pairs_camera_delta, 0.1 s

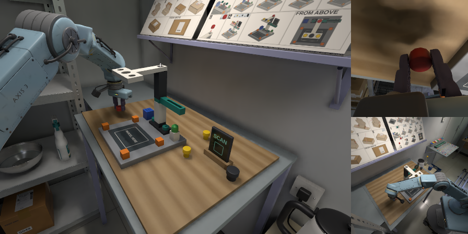R -268 -48 804, -4 90 44, 91 22 -36, 28. Camera 392, 5 -89 -44

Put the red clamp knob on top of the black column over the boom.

position x=+29 y=-37 z=-35 rotation rx=-0.1 ry=-0.1 rz=+0.0 grip=-28
